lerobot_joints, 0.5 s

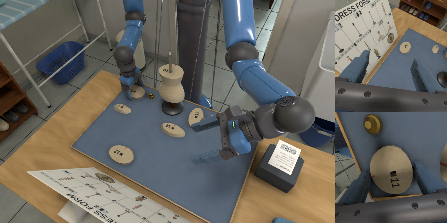R joints -26 -7 108 2 -105 117, 344 -80 25, -8 0 -100, 100 -1 -8, 86. L joints 33 42 72 61 -110 107, 640 362 316, 35 -76 -55, -91 -42 0, 82. Torso joints 743. Base. Camera 929 463 821, -53 -33 -78, -48 88 -5
{"right_j1.pos": -25.7, "right_j2.pos": -6.7, "right_j3.pos": 107.9, "right_j4.pos": 2.0, "right_j5.pos": -105.4, "right_j6.pos": 116.6, "right_grip.pos": 91, "left_j1.pos": 33.2, "left_j2.pos": 42.2, "left_j3.pos": 72.1, "left_j4.pos": 61.4, "left_j5.pos": -109.6, "left_j6.pos": 106.6, "left_grip.pos": 87, "t1.pos": 742.7, "forward.pos": 0.0, "left.pos": 0.0, "turn_left.pos": 0.0}

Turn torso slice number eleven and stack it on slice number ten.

{"right_j1.pos": -16.7, "right_j2.pos": -9.9, "right_j3.pos": 110.4, "right_j4.pos": 14.5, "right_j5.pos": -100.6, "right_j6.pos": 110.3, "right_grip.pos": 91, "left_j1.pos": 33.2, "left_j2.pos": 42.2, "left_j3.pos": 72.0, "left_j4.pos": 61.4, "left_j5.pos": -109.6, "left_j6.pos": 106.6, "left_grip.pos": 87, "t1.pos": 742.7, "forward.pos": 0.0, "left.pos": 0.1, "turn_left.pos": 0.0}
